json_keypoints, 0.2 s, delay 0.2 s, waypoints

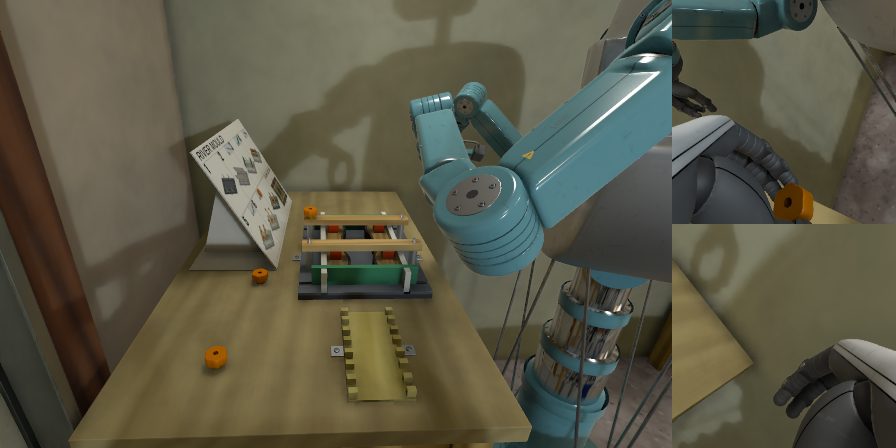R 429 -276 148, 1 -1 -100, 69 -73 1, 47, tips 15 15 124, 21 78 125, 4 78 126. L 323 71 151, 0 0 -100, 3 100 0, 27, tips 15 -26 124, 21 -68 125, 4 -68 125. Base. Camera 186 809 431, 42 -81 -41, -88 -47 2
{"right": {"points": [427.9, -275.3, 267.8, 405.4, -251.9, 147.5, 451.7, -300.9, 148.2], "thumb": [15.0, 15.5, 124.0], "index": [21.3, 78.0, 125.4], "middle": [3.9, 77.7, 125.7]}, "left": {"points": [323.4, 71.1, 270.6, 323.9, 94.6, 150.6, 322.7, 47.7, 150.6], "thumb": [14.6, -26.0, 124.1], "index": [21.1, -68.3, 124.9], "middle": [4.1, -67.7, 125.1]}, "base": [0.0, 0.0, 0.000]}

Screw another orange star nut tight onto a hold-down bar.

{"right": {"points": [428.3, -275.2, 267.2, 405.6, -251.6, 146.8, 452.2, -300.9, 147.5], "thumb": [14.5, 15.4, 124.0], "index": [20.7, 78.2, 125.3], "middle": [4.8, 77.7, 125.6]}, "left": {"points": [387.7, 30.0, 257.3, 377.7, 41.9, 137.2, 397.4, 16.3, 137.4], "thumb": [16.6, -41.6, 120.5], "index": [20.9, -59.7, 123.3], "middle": [4.4, -62.2, 123.4]}, "base": [0.2, 0.0, 0.000]}
